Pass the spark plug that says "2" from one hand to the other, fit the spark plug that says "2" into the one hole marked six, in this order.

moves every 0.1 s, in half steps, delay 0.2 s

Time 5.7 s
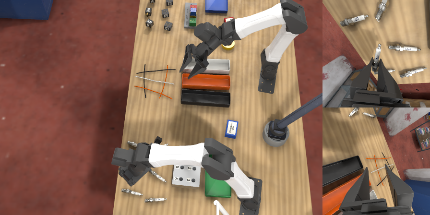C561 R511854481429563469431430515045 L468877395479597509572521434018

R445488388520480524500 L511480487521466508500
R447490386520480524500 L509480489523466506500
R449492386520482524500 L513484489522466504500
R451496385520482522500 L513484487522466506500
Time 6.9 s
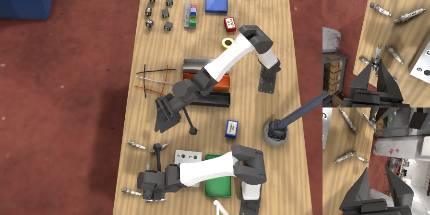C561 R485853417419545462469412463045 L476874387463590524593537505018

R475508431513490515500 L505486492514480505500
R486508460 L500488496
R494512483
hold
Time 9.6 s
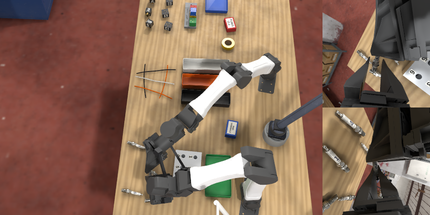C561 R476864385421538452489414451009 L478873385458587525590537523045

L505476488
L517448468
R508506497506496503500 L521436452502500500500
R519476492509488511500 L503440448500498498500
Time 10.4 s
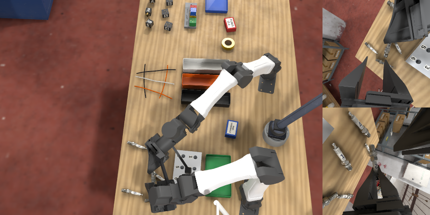C561 R480865385423540450499421439009 L480863375457587524590537525045

R533428487517476530500
R533436489517476530500
R535448491520476526500
R539464494522476522500
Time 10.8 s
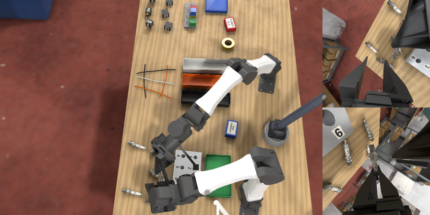C561 R486860384425537445521434428009 L480863375458588524590536525045

R541470494524476522500
R541472496524476522500
R541466496524476522500
R541462496524476522500
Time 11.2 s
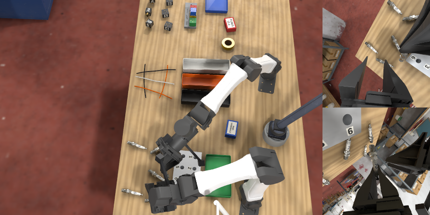C561 R492859383429537441539451422009 L480863375458588524590536525045

R541462496524476522500
R541464496524476522500
R541466496524476522500
R541468496524476522500
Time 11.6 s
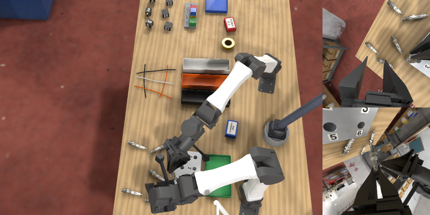C561 R498856383432539438556472422009 L480863375458588524590536525045

R538470498524476522500
R536470500522478520500
R530474501518482520500
R522482498512488517500
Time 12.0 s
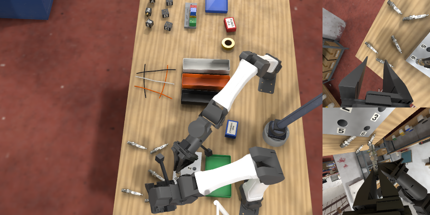C561 R504855383436541436569494428009 L480863375458588524590536525045

R515486495505492513500
hold
R502472496495498508500
R500468498
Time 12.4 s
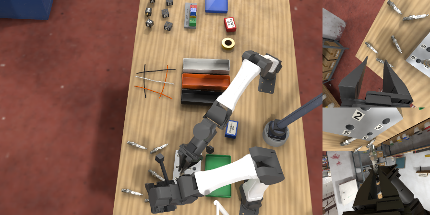C561 R506857382437543435573504432009 L480863375458588524590536525045

hold
R501490492497498506500
R501528486500492504500
R500548484502492502500
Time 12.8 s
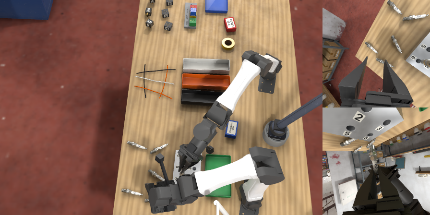C561 R507857382437543435573504432009 L480863375458588524590536525045

R501552486
R499544494
R500538496
R502534496502496500500
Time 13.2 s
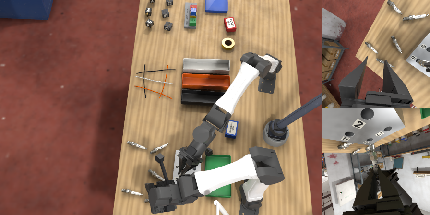C561 R506862381438542434575505434009 L480863375458588524590536525045

R502530496 L498498500
hold
hold
R500502500496504500500
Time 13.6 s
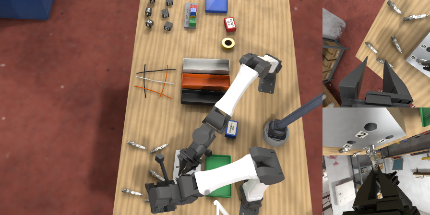C561 R506864381439543434575506434009 L480863375458588524590536525045

R501490506492508497500
R505496509494506497500
R512498505498500498500
R511498509
R515504510504498496500
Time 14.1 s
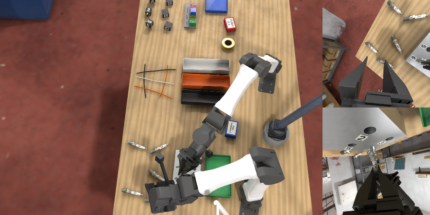C561 R506865382437542435573504432009 L480863375458587524590536525045

R511524509509500491500
R505542509516504485500
R504548504518504484500
R502550504520504484500
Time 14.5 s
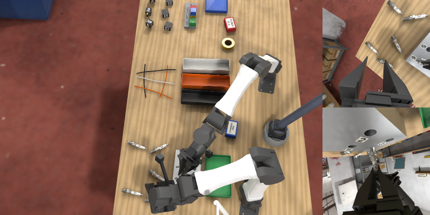C561 R506866382437543435573503432009 L480863375458587524590536525045

R504556502520502484500
R504558504520504484500
R507560509517502486500
R511564515517502486500
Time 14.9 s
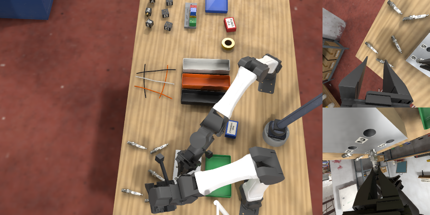C561 R506869381439551439572503431009 L480863375458587524590536525045

R516574518517502486500
R516578522519502486500
R511560515513502489500
R505542509509502493500
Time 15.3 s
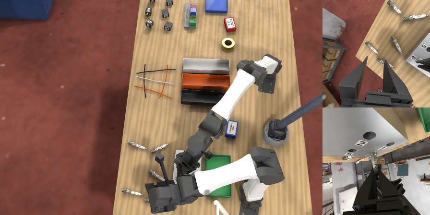C561 R505869380440553440572503431009 L480863375458587524590536525045

R505540507
R505540509509502493500
R508540505
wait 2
R505538509507502495531
hold
R507540507
hold
R505524507
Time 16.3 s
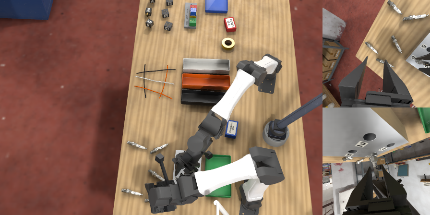C561 R505870381440554441572504431040 L480863375458587524590537525045

R511484511502502498500
R518438520498502500500
R527392529496502504500
R529362529493502505500
R528364527
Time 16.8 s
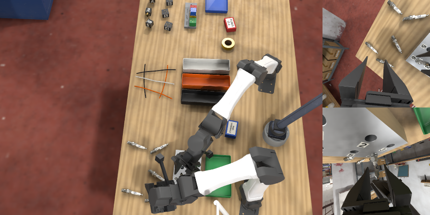C561 R507866383441555441572503431040 L480863375458587524590537525045

R524388522
R517424514496502504500
hold
R506472505
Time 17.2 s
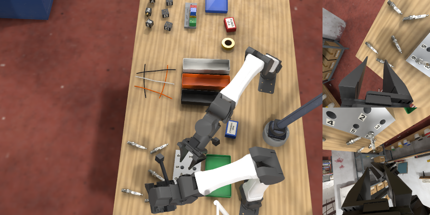C561 R511847387440553440572503431040 L480863375458587524590537525045

hold
hold
hold
hold
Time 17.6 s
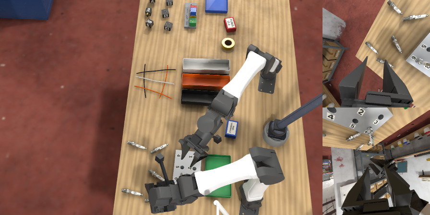C561 R512846387439552440572503431040 L480863375458587524590537525045

hold
hold
hold
hold
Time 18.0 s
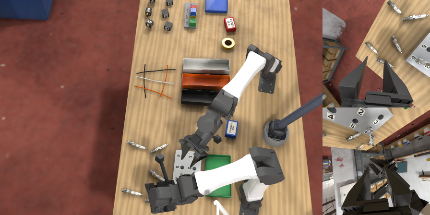C561 R512846387439552440572503431040 L480863375458587524590537525045

hold
hold
hold
hold
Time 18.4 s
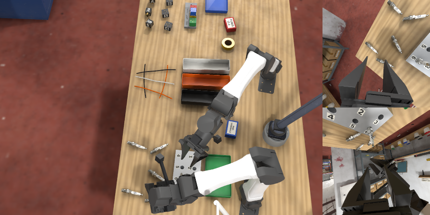C561 R512846387439552440572503431040 L480863375458587524590537525045

done
